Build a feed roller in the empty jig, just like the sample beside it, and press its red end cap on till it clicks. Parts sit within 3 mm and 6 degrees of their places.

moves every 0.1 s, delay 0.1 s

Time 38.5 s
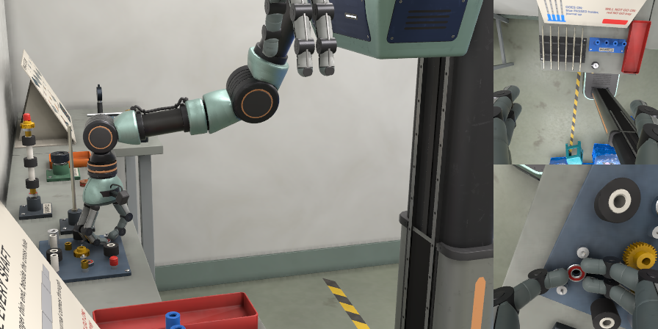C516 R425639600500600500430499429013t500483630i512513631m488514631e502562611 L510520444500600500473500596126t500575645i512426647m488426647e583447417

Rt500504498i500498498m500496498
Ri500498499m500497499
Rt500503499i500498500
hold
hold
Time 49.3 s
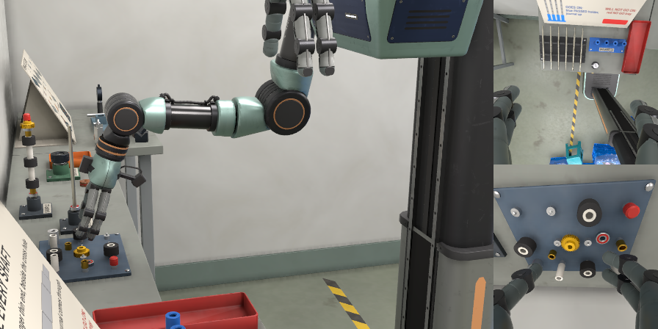C516 R419622580465594497531508405069t500452646i512538647m488538647e517568603 L510520444500600500473500596126t500575645i512426647m488426647e583447417

R505508471502488492500t500509500i500487500m500487500
R503507480502495492500t500511500i500487500m500487500
R502504490501499495500t500512500i500488500m500488500
Rt500513499i500494499m500494499
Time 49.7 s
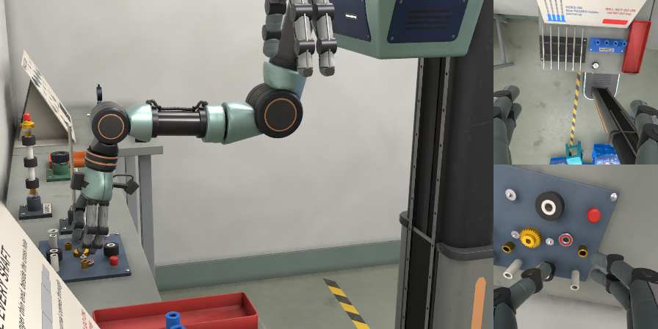C516 R421626566477597493550506414043t500463646i512523647m488523647e511567592 L510520444500600500473500596126t500575645i512426647m488426647e583447417

Rt500513499i500495499m500495499
Rt500513500
Rt500505499i500494499m500495499
Rt500502500i500499500m500499500
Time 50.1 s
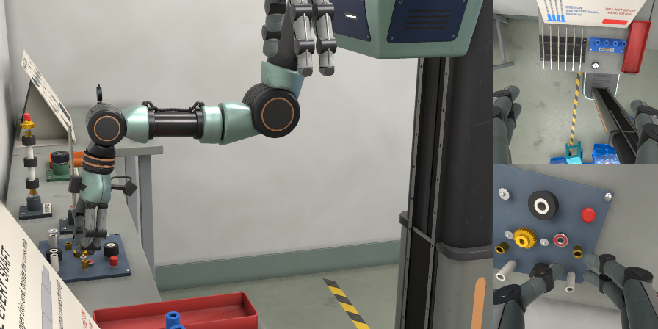C516 R421626566478597494550506414020t500479645i512516646m488516646e511566591 L510520444500600500473500596126t500575645i512426647m488426647e583447416

Rt500505498i500498499m500498499
Rt500512496i500494498m500493498
Rt500501500i500500501m500500501
Rt500504499i500496499m500496499
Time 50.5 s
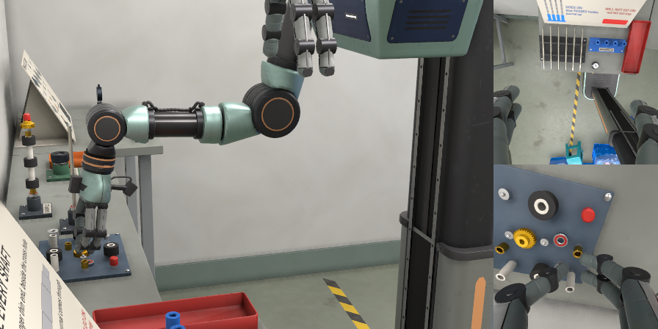C516 R421626565478597494550506414010t500485644i512512645m488512645e511566591 L510520444500600500473500596126t500575645i512426647m488426647e583447417

R500499502t500496503i500504502m500505502
R500500502m500504501
R500500502i500504501
Rt500499500
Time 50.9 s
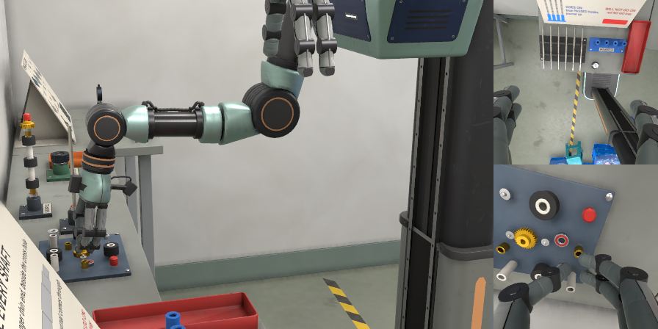C516 R421626566478597494550506414010t500485645i512513646m488513646e510566591 L510520444500600500473500596126t500575645i512426647m488426647e583447417

hold
hold
R501501501501500497500
R501503501502500494500
R499505500502500491500
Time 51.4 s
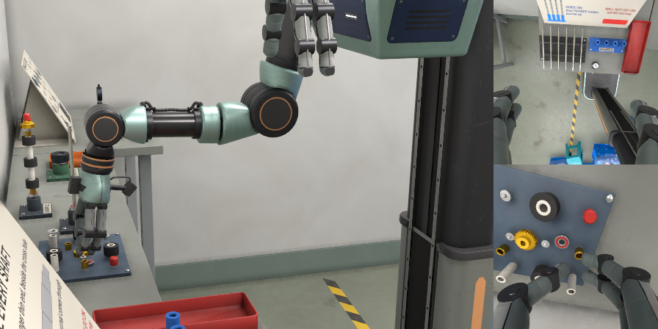C516 R421627566481598495550505414013t500484645i512515646m488515647e510566591 L510520444500600500473500596126t500575645i512426647m488426647e583447417

R500507500503500489500
R499507501503501489500
R500507501503501490500
R501508501502500493500
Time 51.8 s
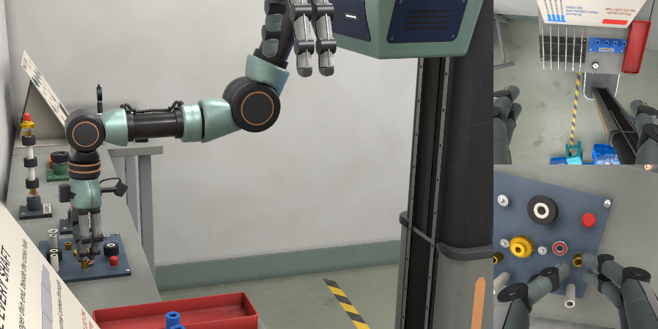C516 R421630566496600498550501414013t500484645i512515646m488515647e501563589 L510520444500600500473500596126t500575645i512426647m488426647e583447417

R502510501t500504500i500496500m500496500
R502508501i500495500m500495500
R501503501t500504500m500495500
R500500501t500505500i500495500m500495500
